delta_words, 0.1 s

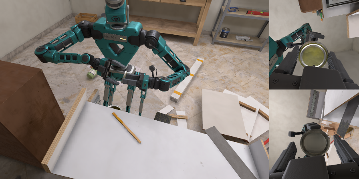R -68 560 679, 89 19 -43, -33 90 -29, 94. L -31 579 672, -98 -3 17, -15 -36 -92, 73. Camera 846, 2 70 71, 100 -3 0

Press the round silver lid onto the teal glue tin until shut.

R right 10 down 3 near 3 tipaway 0 L right 0 close 10
